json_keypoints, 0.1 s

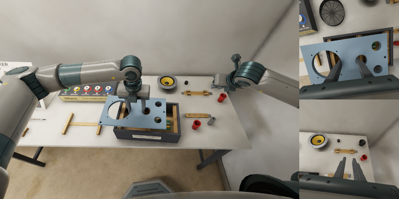R 579 -424 212, 56 -14 -82, -24 -97 0, 26. L 494 14 179, 0 0 -100, -18 -98 0, 56. Base. Camera 131 -11 724, 61 -7 -79, -11 -99 0
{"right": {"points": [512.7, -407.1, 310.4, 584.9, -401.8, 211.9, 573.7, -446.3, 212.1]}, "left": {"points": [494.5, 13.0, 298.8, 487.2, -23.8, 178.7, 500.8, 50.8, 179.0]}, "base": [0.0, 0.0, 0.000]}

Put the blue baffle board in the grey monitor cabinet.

{"right": {"points": [512.5, -407.0, 310.4, 584.8, -401.7, 212.0, 573.6, -446.1, 212.1]}, "left": {"points": [489.1, -12.2, 267.6, 483.0, -43.8, 147.7, 494.8, 18.8, 147.5]}}
